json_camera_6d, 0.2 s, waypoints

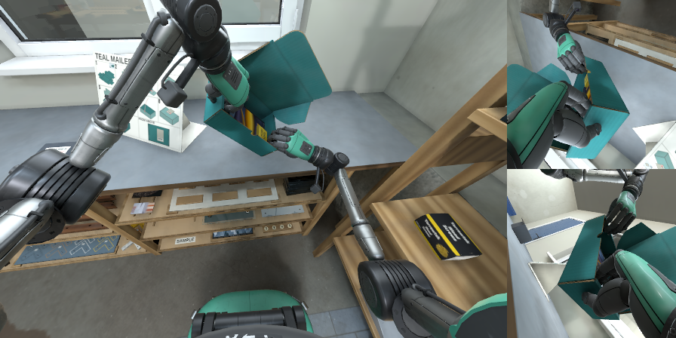R 60 -87 581, -75 -25 61, -52 -35 -78, 4, tips 15 35 123, 20 53 126, 5 55 126, -12 57 120, -27 55 109. L -84 -165 417, -46 -10 88, -82 -34 -46, 5, tips 15 -34 124, 21 -55 123, 5 -54 126, -12 -55 121, -27 -55 109. Base. Head -4 40. Camera 1256, 1 -64 -77
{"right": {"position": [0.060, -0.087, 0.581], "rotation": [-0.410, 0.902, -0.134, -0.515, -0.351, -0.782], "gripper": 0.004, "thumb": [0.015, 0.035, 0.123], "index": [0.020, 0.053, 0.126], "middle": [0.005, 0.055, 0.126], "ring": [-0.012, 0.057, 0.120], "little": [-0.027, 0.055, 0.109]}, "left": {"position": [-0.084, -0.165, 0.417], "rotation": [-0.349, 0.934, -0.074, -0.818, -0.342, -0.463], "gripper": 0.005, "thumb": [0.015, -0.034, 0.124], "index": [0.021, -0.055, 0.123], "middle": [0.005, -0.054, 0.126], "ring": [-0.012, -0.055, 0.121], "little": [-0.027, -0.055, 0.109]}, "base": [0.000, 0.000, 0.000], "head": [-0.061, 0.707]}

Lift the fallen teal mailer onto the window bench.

{"right": {"position": [0.080, -0.086, 0.565], "rotation": [-0.249, 0.953, -0.172, -0.731, -0.301, -0.612], "gripper": 0.000, "thumb": [0.021, 0.058, 0.113], "index": [0.020, 0.042, 0.121], "middle": [0.004, 0.048, 0.123], "ring": [-0.011, 0.054, 0.118], "little": [-0.027, 0.055, 0.109]}, "left": {"position": [-0.108, -0.144, 0.443], "rotation": [-0.165, 0.980, -0.111, -0.953, -0.187, -0.236], "gripper": 0.000, "thumb": [0.017, -0.056, 0.116], "index": [0.020, -0.050, 0.120], "middle": [0.005, -0.044, 0.121], "ring": [-0.011, -0.044, 0.116], "little": [-0.027, -0.055, 0.110]}, "base": [0.000, 0.000, 0.000], "head": [-0.062, 0.710]}
